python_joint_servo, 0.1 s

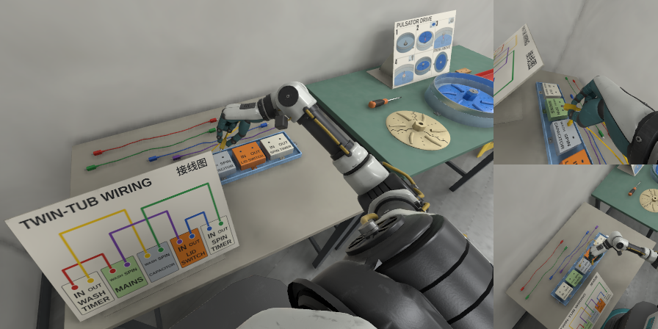R joints 14 48 108 91 -65 -27, 488 -263 209, 15 43 -89, 66 63 41, 2, tips 16 33 124, 16 58 126, 7 44 67, -10 42 59, -21 40 53. Torso joints 428. Base. Camera 58 -43 677, 53 -36 -77, -56 -83 0
arm.servo_j([0.241, 0.830, 1.881, 1.589, -1.139, -0.476])
arm.gripper.move(0.002)
arm.move_thumb(0.016, 0.033, 0.124)
arm.move_index(0.016, 0.058, 0.126)
arm.move_middle(0.007, 0.044, 0.067)
arm.move_ring(-0.010, 0.042, 0.059)
arm.move_little(-0.021, 0.040, 0.053)
torso.move(0.428)
base.move(0.000, 0.000, 0.000)

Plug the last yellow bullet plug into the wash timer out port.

arm.servo_j([0.239, 0.836, 1.879, 1.595, -1.135, -0.479])
arm.gripper.move(0.001)
arm.move_thumb(0.016, 0.038, 0.123)
arm.move_index(0.016, 0.052, 0.124)
arm.move_ring(-0.010, 0.041, 0.059)
base.move(-0.011, -0.018, 0.073)
